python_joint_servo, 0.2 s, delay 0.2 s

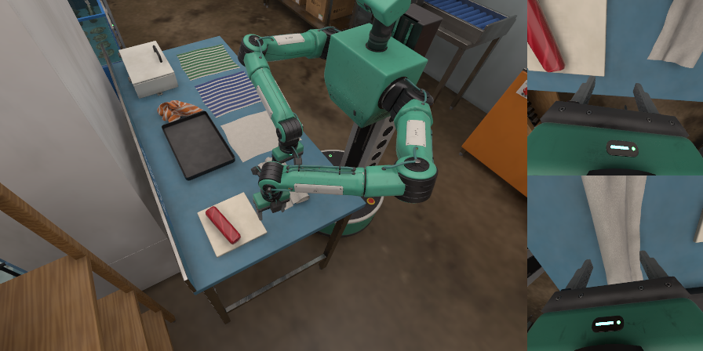R joints 103 -1 -105 89 -76 75 -4, 507 134 78, -1 0 -100, 100 1 -1, 89. L joints 105 43 -111 85 102 -80 -56, 665 293 101, 0 -1 -100, -100 9 0, 72. Torso joints 537. Base. Camera 908 715 967, -27 -53 -80, -88 47 -1
right.servo_j([1.792, -0.016, -1.839, 1.550, -1.333, 1.312, -0.072])
right.gripper.move(0.089)
left.servo_j([1.837, 0.752, -1.942, 1.492, 1.787, -1.398, -0.978])
left.gripper.move(0.072)
torso.move(0.537)
base.move(0.000, 0.000, 0.000)

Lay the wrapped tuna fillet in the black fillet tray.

right.servo_j([1.788, -0.022, -1.844, 1.548, -1.340, 1.309, -0.069])
right.gripper.move(0.090)
left.servo_j([1.836, 0.751, -1.942, 1.488, 1.788, -1.398, -0.979])
